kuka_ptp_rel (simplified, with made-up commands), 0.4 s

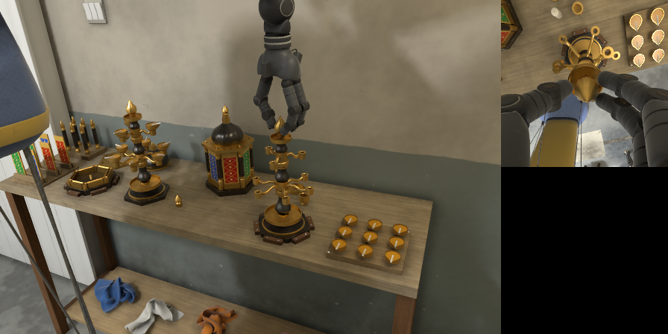R joints 112 34 -135 117 -54 2 -101, 663 -212 300, 0 0 -100, -4 -100 0, 29, tips 0 -26 176, 15 25 178, -15 26 178. Torso joints 911. Camera -69 -799 643, 65 62 -44, 67 -74 -6

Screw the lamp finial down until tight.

PTP_REL {A1 0.91, A2 -0.36, A3 -1.26, A4 0.42, A5 1.18, A6 0.21, A7 -38.05}
SET_torso({t1 -1.4})
